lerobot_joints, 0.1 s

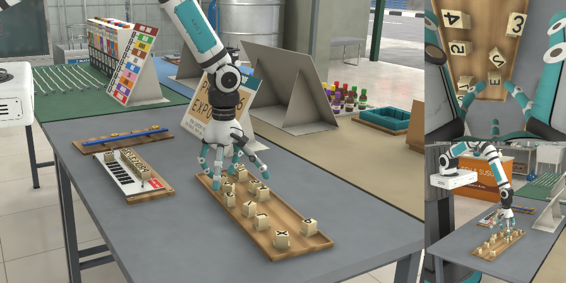R joints 3 51 98 0 32 -136, 603 -31 51, 0 0 -100, -68 73 0, 158, tips 0 -119 127, 112 -36 129, 15 21 146, -69 95 130, -26 -8 147. Torso joints 766. Base. Camera 197 -1053 530, 33 88 -34, 94 -34 0
{"j1.pos": 3.4, "j2.pos": 50.6, "j3.pos": 97.7, "j4.pos": 0.1, "j5.pos": 31.8, "j6.pos": -136.2, "grip.pos": 100, "thumb_x.pos": 0.0, "thumb_y.pos": -118.8, "thumb_z.pos": 126.9, "index_x.pos": 111.8, "index_y.pos": -36.2, "index_z.pos": 129.2, "middle_x.pos": 15.4, "middle_y.pos": 21.3, "middle_z.pos": 146.5, "ring_x.pos": -68.7, "ring_y.pos": 94.8, "ring_z.pos": 129.5, "little_x.pos": -25.8, "little_y.pos": -8.0, "little_z.pos": 147.1, "t1.pos": 766.0, "forward.pos": 0.0, "left.pos": 0.0, "turn_left.pos": 0.0}

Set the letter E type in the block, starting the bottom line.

{"j1.pos": 3.3, "j2.pos": 52.0, "j3.pos": 97.2, "j4.pos": 0.1, "j5.pos": 30.8, "j6.pos": -136.2, "grip.pos": 100, "thumb_x.pos": 0.0, "thumb_y.pos": -118.7, "thumb_z.pos": 126.5, "index_x.pos": 111.5, "index_y.pos": -36.4, "index_z.pos": 129.5, "middle_x.pos": 16.0, "middle_y.pos": 21.7, "middle_z.pos": 147.1, "ring_x.pos": -68.2, "ring_y.pos": 94.3, "ring_z.pos": 130.3, "little_x.pos": -25.5, "little_y.pos": -7.8, "little_z.pos": 147.0, "t1.pos": 766.0, "forward.pos": 0.1, "left.pos": 0.0, "turn_left.pos": 0.0}
